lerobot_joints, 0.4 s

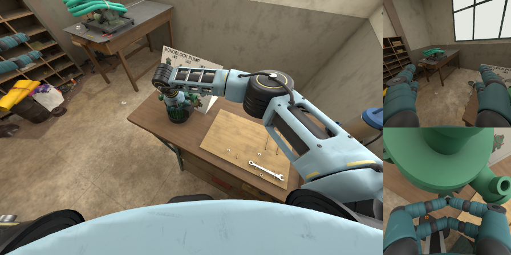R joints 85 -1 -97 65 -109 84 -29, 551 23 194, 26 -17 -95, 9 -98 19, 3, tips 19 -9 108, 19 10 110, -19 5 107, -19 -5 107. L joints -7 48 47 137 -128 60 -83, 476 427 527, 100 4 -7, 3 -99 -14, 112, tips 19 66 131, 19 -66 131, -19 -66 131, -19 66 131. Torso joints 768. Base. Camera 122 -3 674, 53 -4 -84, -8 -100 0
{"right_j1.pos": 85.4, "right_j2.pos": -0.6, "right_j3.pos": -97.3, "right_j4.pos": 64.6, "right_j5.pos": -109.0, "right_j6.pos": 84.3, "right_j7.pos": -28.9, "right_grip.pos": 3, "right_thumb_x.pos": 18.6, "right_thumb_y.pos": -8.7, "right_thumb_z.pos": 108.0, "right_index_x.pos": 18.6, "right_index_y.pos": 10.4, "right_index_z.pos": 109.5, "right_middle_x.pos": -18.6, "right_middle_y.pos": 5.1, "right_middle_z.pos": 107.0, "right_ring_x.pos": -18.6, "right_ring_y.pos": -4.8, "right_ring_z.pos": 107.5, "left_j1.pos": -7.3, "left_j2.pos": 47.6, "left_j3.pos": 47.2, "left_j4.pos": 137.1, "left_j5.pos": -127.7, "left_j6.pos": 59.8, "left_j7.pos": -82.8, "left_grip.pos": 100, "left_thumb_x.pos": 18.6, "left_thumb_y.pos": 66.1, "left_thumb_z.pos": 131.0, "left_index_x.pos": 18.6, "left_index_y.pos": -66.1, "left_index_z.pos": 131.0, "left_middle_x.pos": -18.6, "left_middle_y.pos": -66.1, "left_middle_z.pos": 131.0, "left_ring_x.pos": -18.6, "left_ring_y.pos": 66.1, "left_ring_z.pos": 131.0, "t1.pos": 767.9, "forward.pos": 0.0, "left.pos": 0.0, "turn_left.pos": 0.0}

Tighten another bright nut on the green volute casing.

{"right_j1.pos": 84.1, "right_j2.pos": -1.9, "right_j3.pos": -95.9, "right_j4.pos": 63.1, "right_j5.pos": -110.6, "right_j6.pos": 84.9, "right_j7.pos": -6.5, "right_grip.pos": 4, "right_thumb_x.pos": 18.6, "right_thumb_y.pos": -11.0, "right_thumb_z.pos": 107.4, "right_index_x.pos": 18.6, "right_index_y.pos": 12.2, "right_index_z.pos": 109.3, "right_middle_x.pos": -18.6, "right_middle_y.pos": 7.4, "right_middle_z.pos": 107.1, "right_ring_x.pos": -18.6, "right_ring_y.pos": -6.9, "right_ring_z.pos": 107.6, "left_j1.pos": -7.3, "left_j2.pos": 47.6, "left_j3.pos": 47.2, "left_j4.pos": 137.2, "left_j5.pos": -127.7, "left_j6.pos": 59.8, "left_j7.pos": -82.8, "left_grip.pos": 100, "left_thumb_x.pos": 18.6, "left_thumb_y.pos": 66.1, "left_thumb_z.pos": 131.0, "left_index_x.pos": 18.6, "left_index_y.pos": -66.2, "left_index_z.pos": 131.0, "left_middle_x.pos": -18.6, "left_middle_y.pos": -66.2, "left_middle_z.pos": 131.0, "left_ring_x.pos": -18.6, "left_ring_y.pos": 66.2, "left_ring_z.pos": 131.0, "t1.pos": 767.9, "forward.pos": 0.1, "left.pos": -0.1, "turn_left.pos": 0.0}
